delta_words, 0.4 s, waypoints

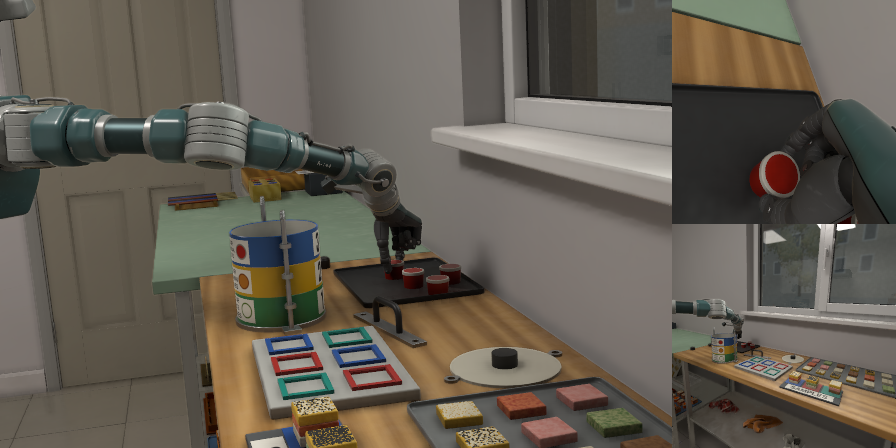R 86 397 1655, -1 100 0, 48 0 88, 22, tips 15 22 124, 15 73 125, 6 43 69, -10 41 61, -21 40 55. Base. Camera 1272, -1 18 98, 100 7 0

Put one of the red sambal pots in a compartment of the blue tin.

R left 25 up 111 near 32 close 14t500504499i500496499m500500500r500500500l501500501 B500500500
